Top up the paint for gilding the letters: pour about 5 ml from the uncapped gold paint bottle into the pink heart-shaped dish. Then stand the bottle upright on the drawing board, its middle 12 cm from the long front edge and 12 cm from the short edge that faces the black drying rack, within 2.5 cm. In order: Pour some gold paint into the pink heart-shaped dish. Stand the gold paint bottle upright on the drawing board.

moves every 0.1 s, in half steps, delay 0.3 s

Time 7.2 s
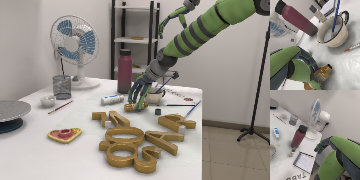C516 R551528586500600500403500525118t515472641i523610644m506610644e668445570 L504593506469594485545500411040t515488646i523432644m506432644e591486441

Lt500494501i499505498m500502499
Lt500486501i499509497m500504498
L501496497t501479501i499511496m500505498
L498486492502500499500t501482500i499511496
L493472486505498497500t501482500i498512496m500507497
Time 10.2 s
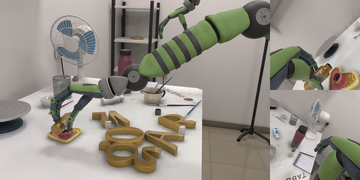C516 R551528586500600500403500525118t515472641i523610644m506610644e668445570 L447581431448584482585549481031t515482647i523435644m506435644e583505440

hold
hold
hold
hold
hold
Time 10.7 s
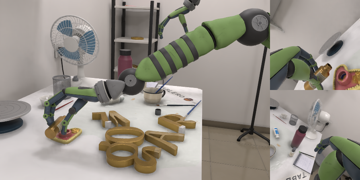C516 R551528586500600500403500525118t515472641i523610644m506610644e668445570 L446582428447583480585550483031t515482647i523435644m506435644e583507441

hold
hold
L504498503496500502500
L505498504490500503500
L505500509481500503500
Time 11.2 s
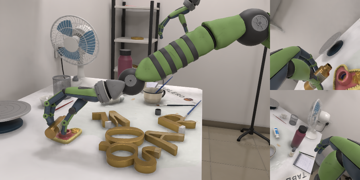C516 R551528586500600500403500525118t515472641i523610644m506610644e668445570 L446582429447583480585550483031t515482647i523435644m506435644e583507441

L505500511471500506500
L506500512465502507500
L506494512461500507500
L505490513459500508500t503483500m499507497
L506488515459500508500
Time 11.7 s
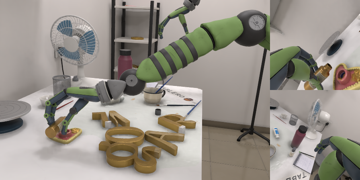C516 R551528586500600500403500525118t515472641i523610644m506610644e668445570 L446582429446579472584550478031t515482647i523435644m506435644e583510450

L504488516459500508500
L505488513462500508500
L504490512468500507500
L503490510476500506500
hold
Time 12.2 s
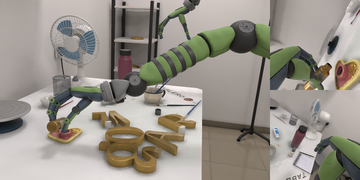C516 R551528586500600500403500525118t515472641i523610644m506610644e668445570 L446581431442567453582546465031t516482647i523435644m506436644e586519466

L502494504492500502500t500483501i499513496m500507498
hold
hold
hold
hold
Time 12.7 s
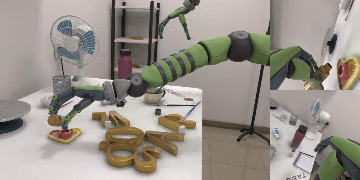C516 R551528586500600500403500525118t515472641i523610644m506610644e668445570 L446579432441558445580543459031t516481647i523435644m506435644e588524471

hold
hold
hold
hold
hold
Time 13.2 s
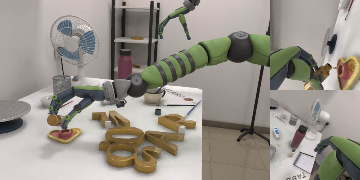C516 R551528586500600500403500525118t515472641i523610644m506610644e668445570 L446579432441558444580543459031t515481647i523435644m506435644e588525472

hold
hold
hold
hold
hold
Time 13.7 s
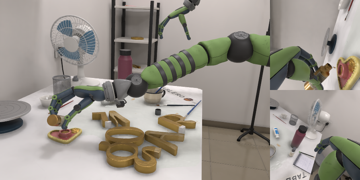C516 R551528586500600500403500525118t515472641i523610644m506610644e668445570 L446579432441558444580543459031t515481647i523435644m506435644e588525472

hold
hold
hold
hold
hold
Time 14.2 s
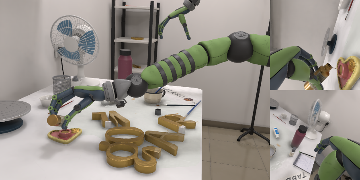C516 R551528586500600500403500525118t515472641i523610644m506610644e668445570 L446579432441558444580543459031t515481647i523435644m506435644e588525472

hold
hold
hold
hold
hold
